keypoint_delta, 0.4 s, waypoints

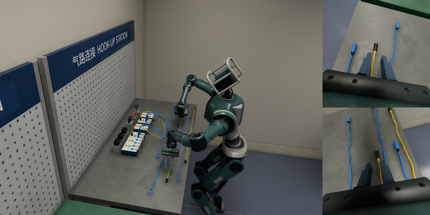R 211 1038 1953, 14 70 70, 98 0 -19, 24. L 74 1035 1242, -13 71 -69, -98 2 20, 24. Base. Camera 1101, 1 44 90, 100 -3 0

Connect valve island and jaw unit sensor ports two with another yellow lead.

R501506500502499502502498503 L502506499499498499499498498 B500500500
